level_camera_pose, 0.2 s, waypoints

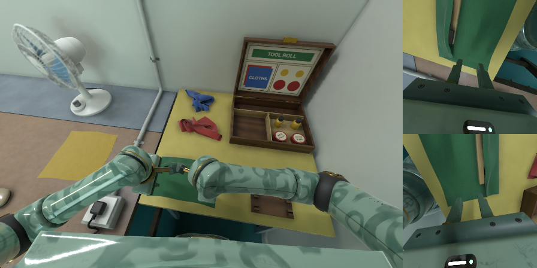R 26 536 176, 4 97 24, 15 -25 96, 35. L -153 538 197, 3 97 22, -16 22 -96, 34. Base. Head 3 54. Camera 1380, 0 81 58, 100 0 0
R507634294504597524515475596035 L462635299503597522484522404034 B500500500 E500500

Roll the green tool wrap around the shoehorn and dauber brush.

R506635290502599510516489598035 L461636296501600509484509402034 E501500
